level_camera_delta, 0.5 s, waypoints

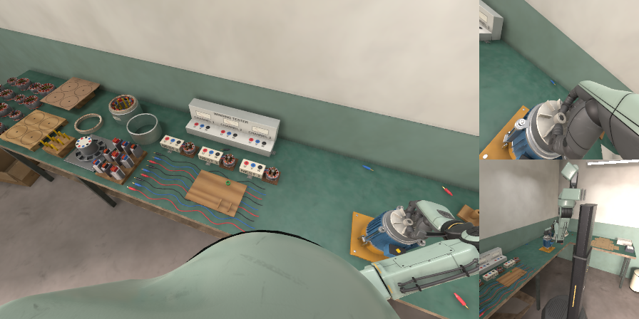R 569 717 243, 1 100 2, 35 -2 94, 11, tips 22 35 129, 23 77 130, 8 54 76, -14 51 68. Base. Head 19 54. Camera 923, 0 81 58, 100 0 0

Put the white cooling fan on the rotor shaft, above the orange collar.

R500511501500500500489t500501499i500499499m500499503r500499502 B500500500 E499500
